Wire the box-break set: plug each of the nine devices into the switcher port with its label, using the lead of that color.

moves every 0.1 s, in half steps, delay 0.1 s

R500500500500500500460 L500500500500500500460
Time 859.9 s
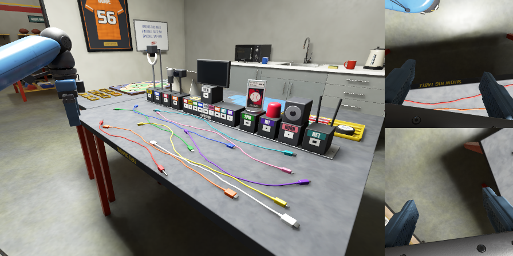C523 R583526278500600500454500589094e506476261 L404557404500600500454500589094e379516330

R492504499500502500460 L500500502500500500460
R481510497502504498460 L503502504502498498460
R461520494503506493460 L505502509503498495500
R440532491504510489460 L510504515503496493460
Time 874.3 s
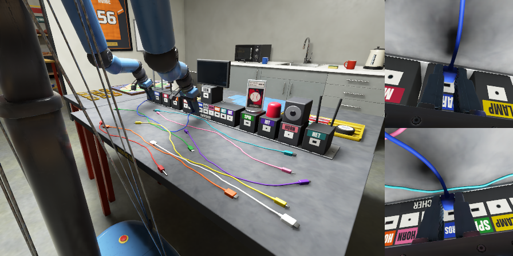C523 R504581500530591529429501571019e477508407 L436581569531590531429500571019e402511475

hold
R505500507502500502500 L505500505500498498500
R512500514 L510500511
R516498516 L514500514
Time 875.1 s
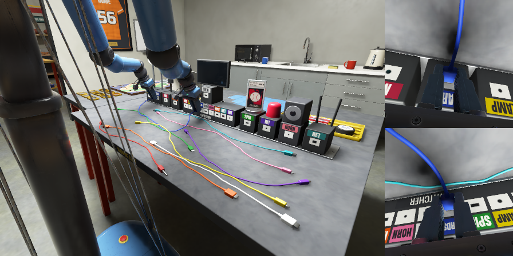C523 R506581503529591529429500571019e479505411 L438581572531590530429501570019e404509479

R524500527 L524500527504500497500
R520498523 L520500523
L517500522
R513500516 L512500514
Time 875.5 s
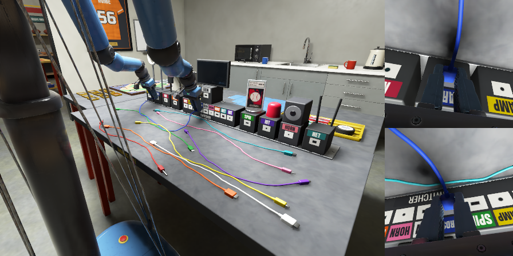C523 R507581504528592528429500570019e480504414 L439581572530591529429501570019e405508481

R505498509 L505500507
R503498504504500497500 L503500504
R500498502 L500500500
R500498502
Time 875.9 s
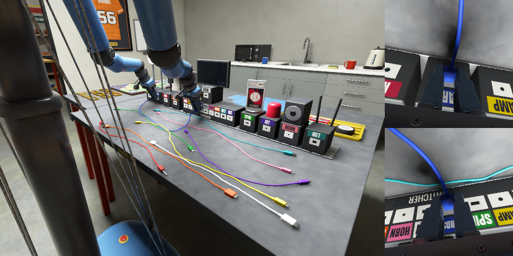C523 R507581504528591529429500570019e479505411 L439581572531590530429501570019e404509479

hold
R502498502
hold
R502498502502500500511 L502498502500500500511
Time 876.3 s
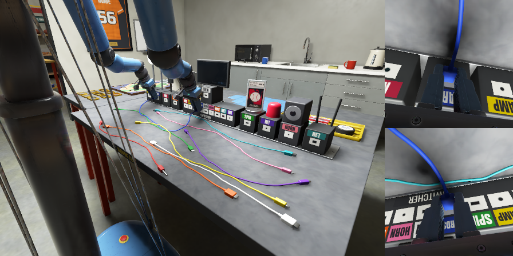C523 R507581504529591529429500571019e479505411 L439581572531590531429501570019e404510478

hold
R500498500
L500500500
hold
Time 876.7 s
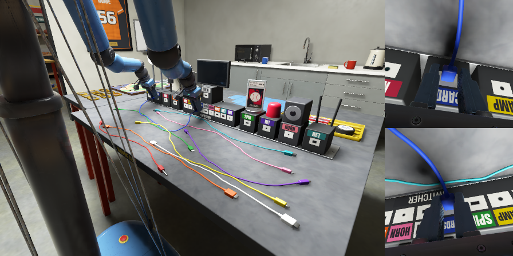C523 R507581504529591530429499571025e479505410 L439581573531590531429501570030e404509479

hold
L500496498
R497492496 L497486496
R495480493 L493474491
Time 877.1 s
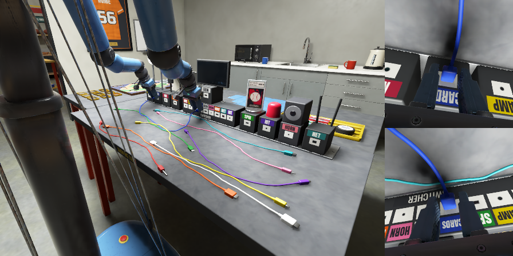C523 R507581504529591530429499571030e479506410 L439581573531590531429501570030e404510478

R496464484500502500500 L489460481500490500500
R500454470500506500500 L488454472500478500500
R516462447500516500500 L491464465500470500500
R536478426500526500500 L495478464500466500500
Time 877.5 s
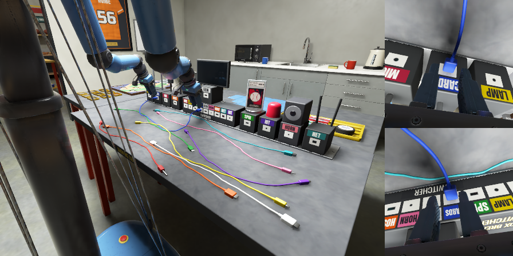C523 R507573499530591529432499573030e478510402 L436572568528590534421501562030e402513469

R545488419500530500500 L497488466500464500500
R547490418498530500500 L497492468500462500500
R547492420498530498500 L497492468500462500500
R545492421500530498500 L497492468500464500500
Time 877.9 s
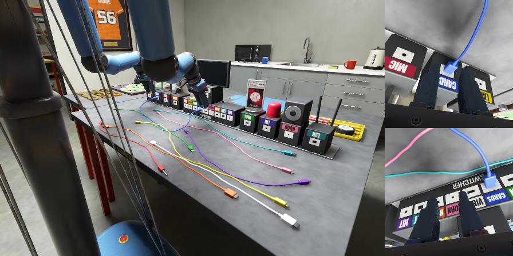C523 R515570483535591523447499585030e478513392 L436570561518590540409501541030e402515461

R545494421500530500500 L498494470498464500500
R549496420500530500500 L500496470498462500500
R553498421500530498500 L504500471500462500500
R556500425500530498500 L506504473500464500500
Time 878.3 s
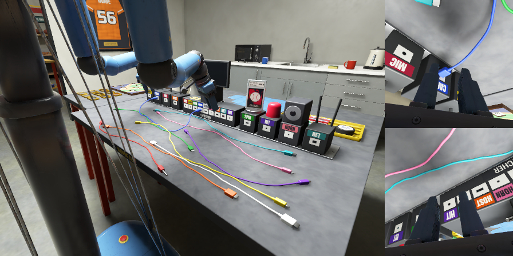C523 R526569466539591514468499595030e477515382 L435568554506590543401501514030e401516455

R558504429500530500500 L507504477500464500500
R558508431498530500500 L507506479500462500500
R561510432498530498500 L509510478498462500500
R563512434500532498500 L511512480498464500500
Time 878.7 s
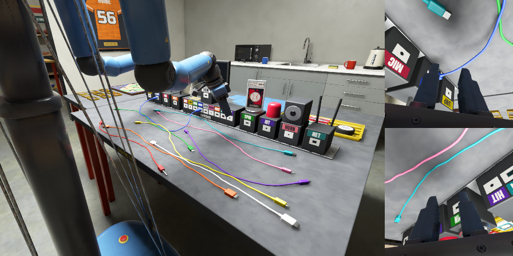C523 R538569450541591505490499600030e477516376 L437569549494590543401500485030e402516453

R563514436500532500500 L513512482500464500500
R566514438500530500500 L515514482500462500500
R568518439500528498500 L515516482500462500500
R568518441500530498500 L518518483500464500500
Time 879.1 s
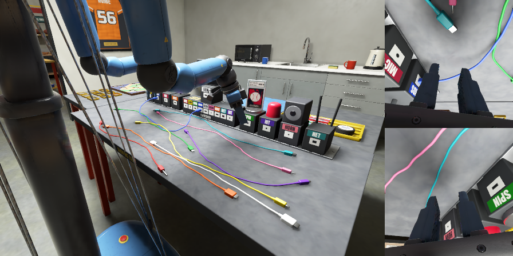C523 R553573435541591495514499599030e479516376 L439572545482590539409500458030e405515456

R567520446498530500500 L518520483500464498500
R569522447498530500500 L518522487500462498500
R569522447500528498500 L520524487498462500500
R567522450500528498500 L522522487498464500500
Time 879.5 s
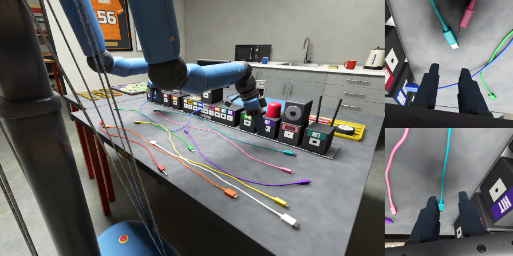C523 R568577423539591485536500593030e485515379 L443577541472590533425501434030e410514460

R562520454500526500500 L520520487500466498500
R553516462500522500500 L518518487500470498500
R534510473500514500500 L515514490500478500500
R518504483500508500500 L507508493500486500500
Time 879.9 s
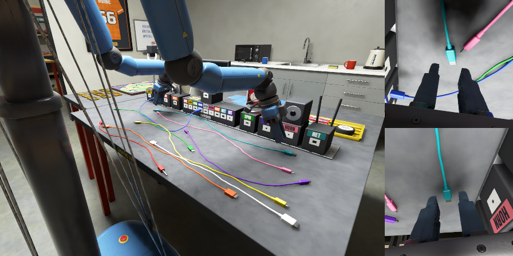C523 R582582413536591478554500584030e495512383 L448582538465591524445500417030e416512466

R507502493 L502502498
R502500500500502498500
hold
R500498500 L500500500
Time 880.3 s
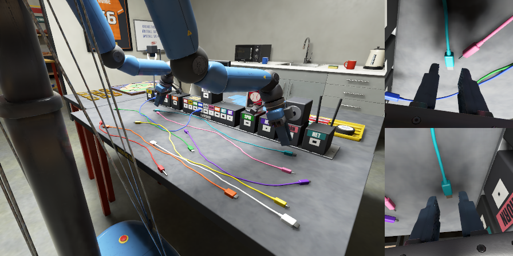C523 R584583410535591476557499582030e498512383 L449583538463591522450500413030e418511467

R502500500500500500496 L500502500500500500496
R503510495 L496510503
R507520493 L491520505
R507528491 L489530506498498500500
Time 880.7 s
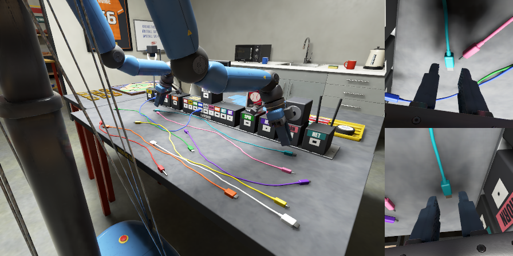C523 R585585410535591476557499582026e499511384 L448584538463591522450500413030e418511468

R505532493 L493534505
R503530495498500502500 L496530503
R502524500 L498524500
R500512500 L500512500
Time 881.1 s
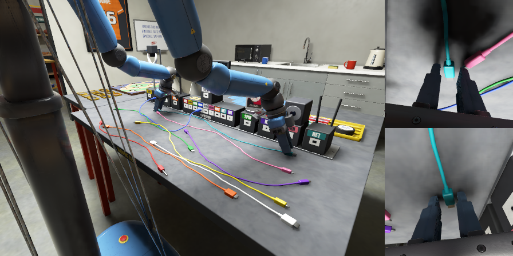C523 R586591409534591476557500582026e501510385 L447591539463591520451499413026e419510470

hold
hold
hold
hold
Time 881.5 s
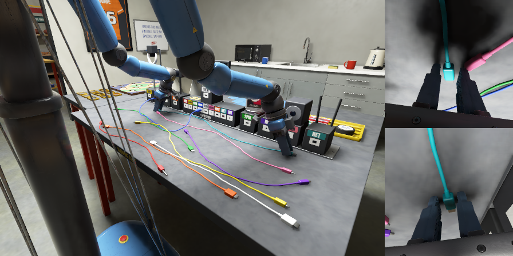C523 R586592409534591476557500582026e502510385 L447591539463590520451499413026e420509471

hold
hold
R500500502500500500474 L502508498500500498474
hold
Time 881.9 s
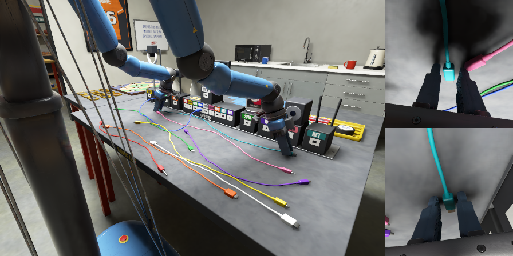C523 R586592409534591476557500582026e502510385 L447591539463590520451499413026e420509471

hold
hold
hold
hold
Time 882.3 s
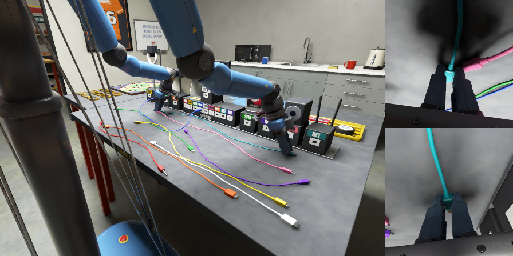C523 R586592409534591476557500582014e502510385 L447591539463591520451499413014e420509471

L502506502
R500490498 L500496500
R495476495 L500482500
R490452489500498500500 L499456496502502500500
R487430484500496498500 L500432488500506500500
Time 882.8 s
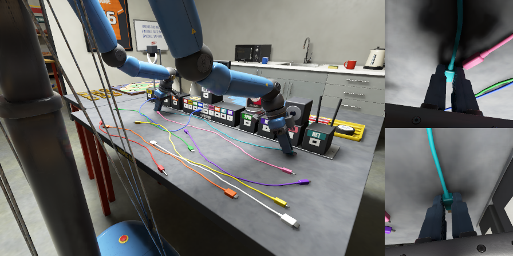C523 R586590408534591476557500582014e500511384 L447590539463591520451499413014e419510470

R490422473500490500500 L514424472500514500500
R499428466500482500500 L528430455500524500500
R507446467500476500500 L538446446500532502500
R514466470498474500500 L546464443500536502500
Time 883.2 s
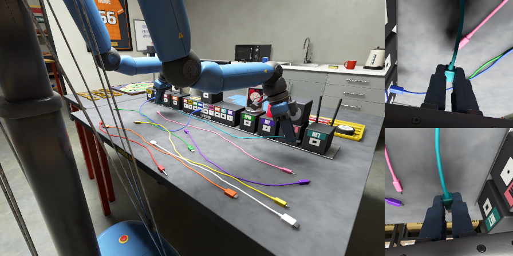C523 R584574403537591479550500586014e492514378 L450575533466591525441500419014e414513462

R518474473498472500500 L548474442500536500500
R516476473500472500500 L548476444500536500500
R513478476500474500500 L549478446500536500500
R511480480500474500500 L549480446498536500500
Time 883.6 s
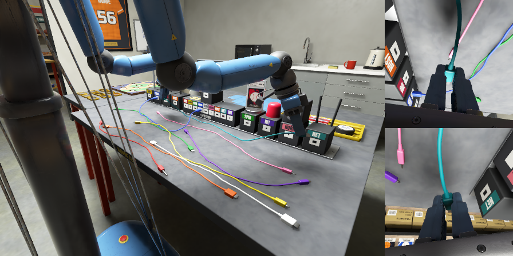C523 R587567397540591487531500595014e490515374 L461568521474590534422500438014e411515454

R512482484500474498500 L549484448498534500500
R514488486500474498500 L551486452500534498500
R513492492500472500500 L554492454500536498500
R512494496500472500500 L556494453500536500500
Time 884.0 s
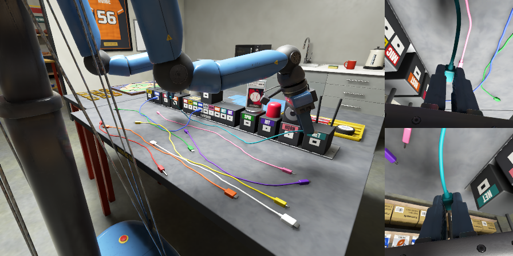C523 R590563393543590495511500599014e489515372 L472564509484591539408500461014e410515451

R512496498500474500500 L556496455500536500500
R512498500500474500500 L556498457498536500500
R510502502500474500500 L557502459498534500500
R509504505500472500500 L557502459500534498500
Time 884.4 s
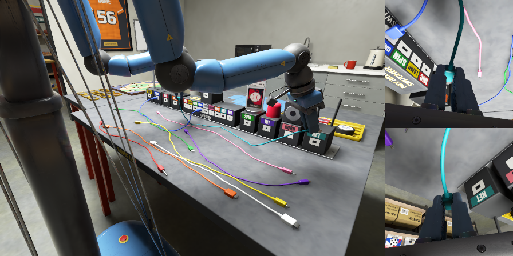C523 R593563392542590504490500600014e490515372 L484563499495591542401500488014e411515449

R509504507500472500500 L559504461500536498500
R509506509500474500500 L559506461500536500500
R509508509500474500500 L559508461500536500500
R508510511500474500500 L559508461500536498500
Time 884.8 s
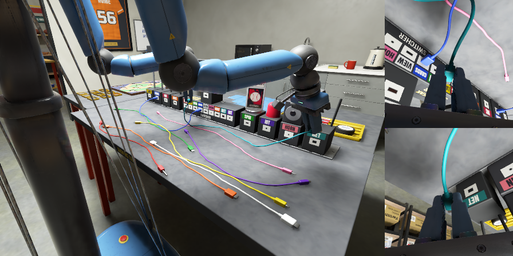C523 R595564394541591513470500595014e493514371 L497564490506591542401500515014e415515448

R508510513500472500500 L559508463498536498500
R508508513500472500500 L559510463498536500500
R508510511500474500500 L561510461500534500500
R508512511500474500500 L559508461500534500500
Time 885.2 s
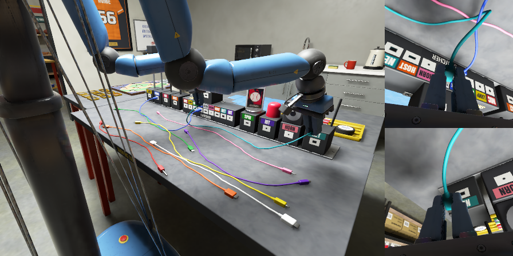C523 R597566397537590521450500587014e496513371 L510566482517591538409500542014e421513448

R508510511500474500500 L557508463500534500500
R508512513500476500500 L556512465500534498500
R508520513500480500500 L547520473498526498500
R508530511500486500500 L536528483498518500500
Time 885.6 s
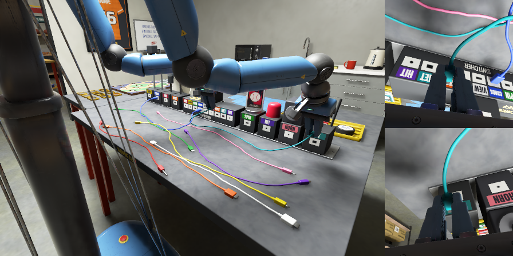C523 R599569400532590528433500574014e502512372 L525570473528591532425500566014e430510447

R510536511500492500500 L524536496500512500500
R510540511 L515542506
R507536509 L509536507
R505528505 L505526505
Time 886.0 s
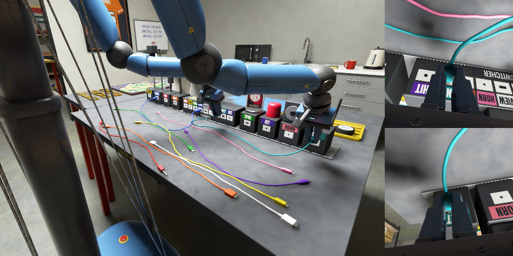C523 R601577402530591530429500570014e505510372 L529577472530591530429500571014e434509447

R500516502 L503514504
hold
hold
R500498500
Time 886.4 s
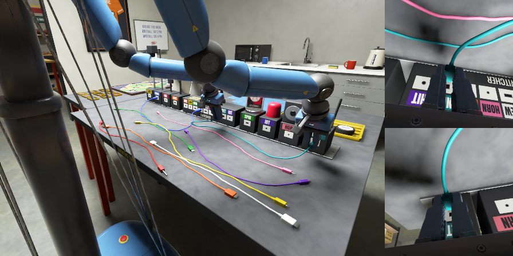C523 R601581403530591530429500571014e507510373 L530581473530591530429500571014e436508448

hold
R502498502 L500500502498500500500
R505498505 L503498506496500503500
R510500511 L507496509497500505500
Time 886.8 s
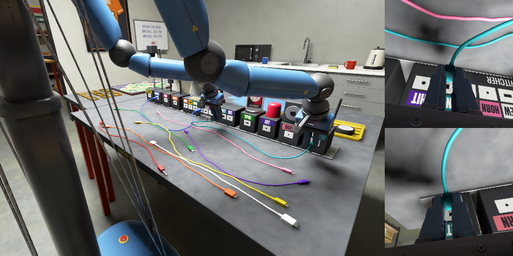C523 R602581403530591530429500571014e507510373 L530581473530591529429500571014e436508448

R512500514 L510496513497500505500
R512500514 L514498514
R514498514 L514500514
R516498514 L515498516
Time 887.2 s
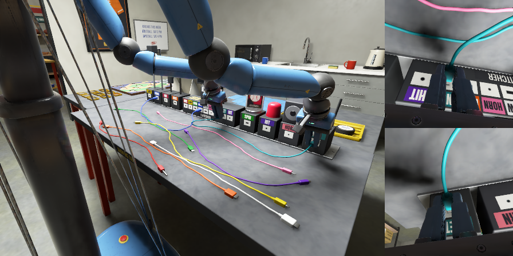C523 R604581405530591530429500571014e510508374 L532580475527592527429500571014e440505450

R516498516500500500500 L517500518
R521498519 L521500521
R526498522 L526500524
R523498521 L526500526
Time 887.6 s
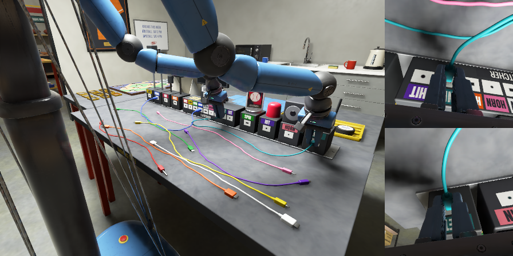C523 R605581407528591529429500571014e514506376 L533580476526593526430500571014e443503451

hold
R518498515 L524500523
R511498508 L516500514
R507498503 L509500509
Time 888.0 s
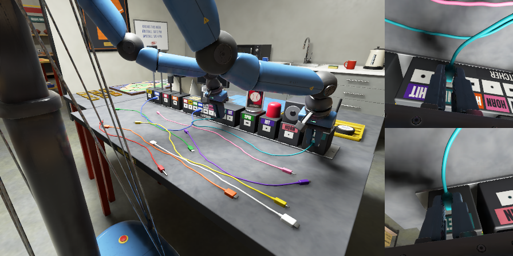C523 R605581407528592529429500570014e515506376 L533580476525593525429500571014e444503451

R502498502 L505500507
R500498502 L503500506
R502498502
hold
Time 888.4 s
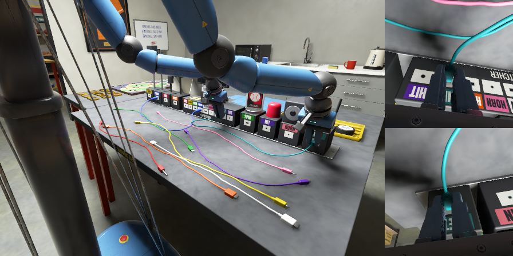C523 R605581407529591529429500571014e512507375 L533580476527593526430500571014e441504450

hold
R503498504 L505500509
R505498507 L508500511
R509498509 L512500514
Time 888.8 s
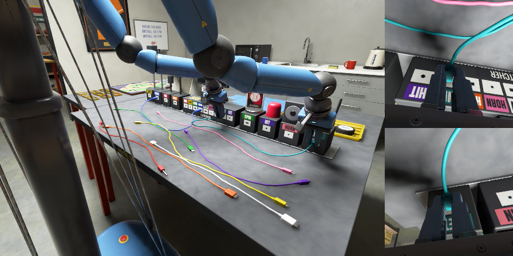C523 R605581407529591529429500571014e512507375 L533580476527593526430500571014e441504450

R512498512 L515500516
R516498514 L519500519
R519498517 L521500521
R521498519 L524500525
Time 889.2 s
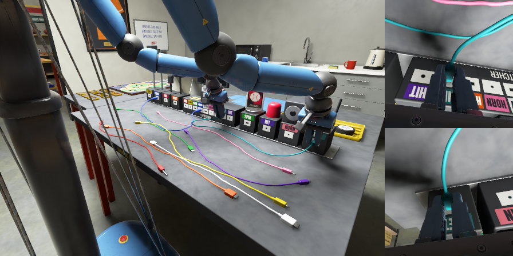C523 R605581407528591529429500570014e514506375 L534580476526593526429500571014e443503451

R526498522 L528500528
R528498526 L531500530
R507508507498500500500 L507508507498500500500 B500500500
R507508507500500500500
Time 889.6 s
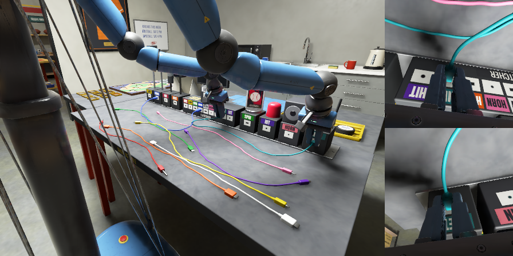C523 R605581407527592528429500570014e516505376 L534580476525594525430500571014e445502451

L507508507500500500500
hold
hold
hold
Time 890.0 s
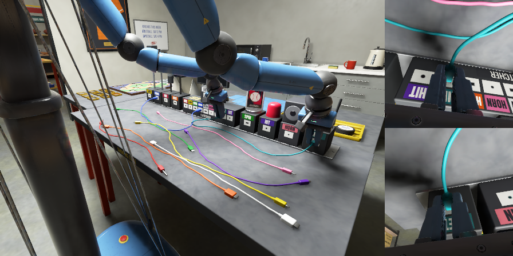C523 R605581407528592528429500570014e515506376 L534580476525594525430500571014e444503451

R510508511 L510506511
R512508512 L512506512
R515508516 L515506516
R519508517 L519506519
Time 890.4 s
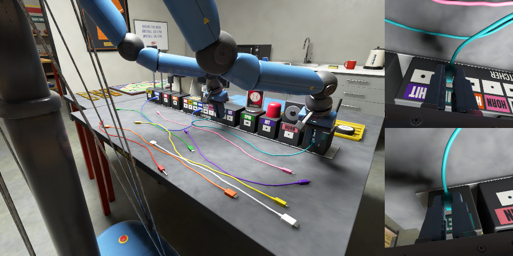C523 R605581407527592528429500570014e515505376 L534580476525594525430500571014e444503451

R521508521 L521506521
R526508524 L526508524
R528508526 L528508526
R531508530 L530506528
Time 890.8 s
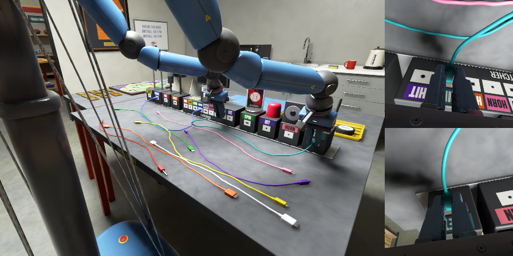C523 R605581407526593527429499571014e517504376 L534580477524594524430500571014e446501452

R535508531 L530506528
R538506535 L535506531
R540506539 L538506535
R545506542 L542504538
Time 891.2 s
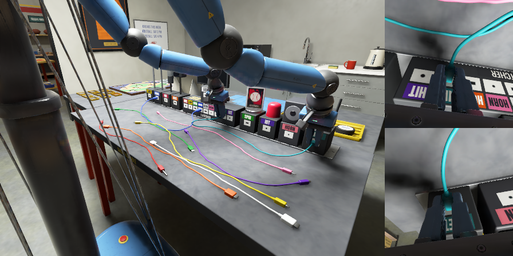C523 R605581407525593526429499571015e519503377 L534580477523595523430499571014e449499453

R545506542 L545504542
R514514512498500502500 L514514512498500502500 B500500500
hold
hold
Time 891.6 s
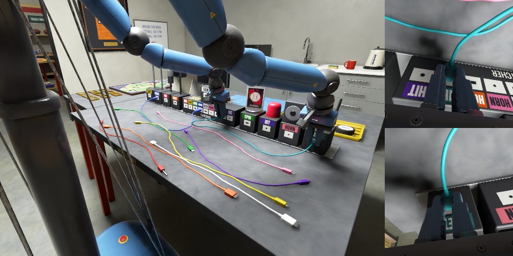C523 R606581407523594525429499570015e519502377 L535581478521595522429499571015e450498453

hold
L512512512
hold
R509510505498500502500 L509508505498500502500 B500500500
